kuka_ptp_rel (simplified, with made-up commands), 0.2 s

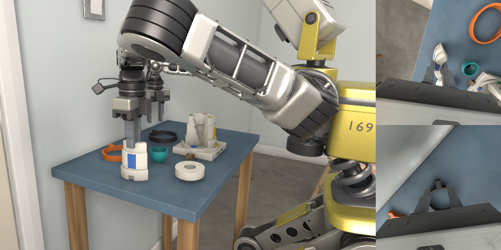R joints 93 18 -88 52 -89 94 -115, 586 -153 63, -1 0 -100, -52 -85 0, 40. L joints 126 43 -124 104 -66 77 -122, 435 206 101, 0 -1 -100, 13 -99 0, 18. Torso joints 226. Base. Camera 45 754 333, 39 -88 -27, -91 -41 4

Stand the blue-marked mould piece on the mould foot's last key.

R: PTP_REL {A1 -0.18, A2 -0.07, A3 -0.06, A4 -0.22, A5 -0.06, A6 -0.22, A7 -0.28}
L: GRIP(0.0)
